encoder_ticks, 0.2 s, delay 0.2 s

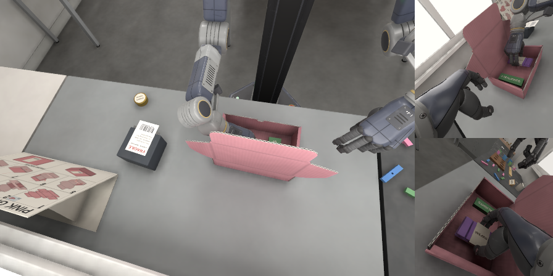R joints -1 27 -6 68 41 -90 -82, 477 -58 41, -1 1 -100, -2 100 1, 47, tips 15 12 124, 24 73 125, 6 74 126, -10 43 57, -22 42 52. L joints 67 24 -57 109 53 -87 -23, 442 200 176, -3 -20 -98, -84 54 -9, 48, tips 15 -15 125, 24 -78 125, 6 -78 125, -10 -40 66, -22 -39 59. Torso joints 659. Base. Camera 713 -28 682, -34 -21 -92, -28 95 -11
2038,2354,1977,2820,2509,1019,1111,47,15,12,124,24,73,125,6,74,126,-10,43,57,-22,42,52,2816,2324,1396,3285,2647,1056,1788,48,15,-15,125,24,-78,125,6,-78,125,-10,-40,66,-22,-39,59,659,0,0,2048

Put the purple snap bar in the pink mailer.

2037,2347,1975,2779,2508,1061,1079,32,16,25,123,23,67,124,6,68,123,-10,43,56,-21,41,52,2814,2326,1396,3283,2648,1057,1788,48,15,-15,125,24,-78,126,7,-78,125,-10,-41,66,-21,-39,59,659,0,0,2048
